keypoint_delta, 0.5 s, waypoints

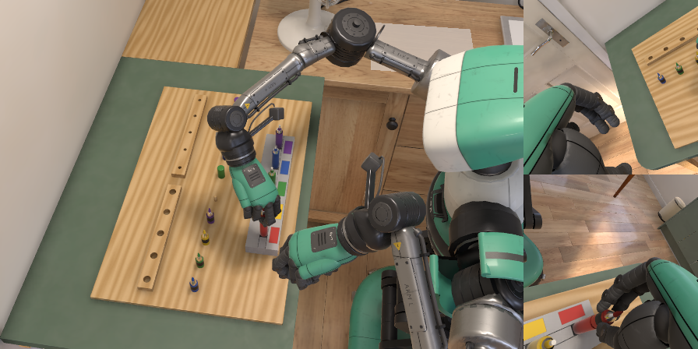R 1 1002 657, -1 100 -1, 54 0 -84, 8, tips 14 36 124, 24 58 125, 6 58 125, -10 40 60, -21 40 55. L 75 841 443, 1 100 1, 100 -1 -1, 42, tips 15 -18 124, 23 -75 125, 6 -75 125, -10 -40 66, -21 -39 59. Base. Camera 1121, 0 80 60, 100 0 0

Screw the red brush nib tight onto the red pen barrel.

R501501501522500494478499503t503510497i499494498m500496498r499502496l500501497 L501500500499500500499500499t500501500i500500500m500500500r500500500l500500500 B500499500
